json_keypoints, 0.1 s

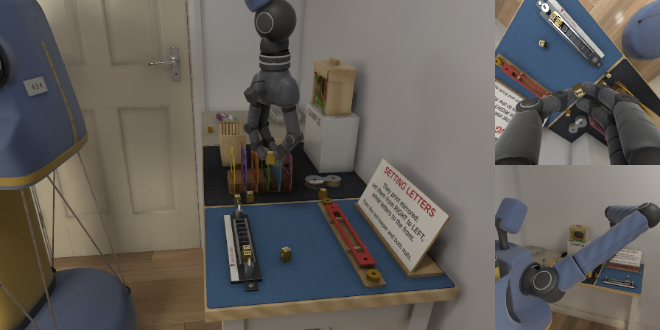R 798 -265 178, 2 5 -100, -77 64 2, 5, tips 0 -15 176, 15 17 178, -15 8 176. Base. Camera 792 -1012 481, -6 91 -41, 100 7 0
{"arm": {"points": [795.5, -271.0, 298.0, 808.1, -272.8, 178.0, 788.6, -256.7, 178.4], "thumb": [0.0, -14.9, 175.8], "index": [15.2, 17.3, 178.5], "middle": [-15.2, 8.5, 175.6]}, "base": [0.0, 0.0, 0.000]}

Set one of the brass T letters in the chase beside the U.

{"arm": {"points": [777.1, -324.2, 272.4, 787.4, -322.5, 152.4, 770.1, -312.5, 152.7], "thumb": [0.0, -7.7, 173.1], "index": [15.2, 6.3, 174.5], "middle": [-15.2, 9.0, 175.7]}}
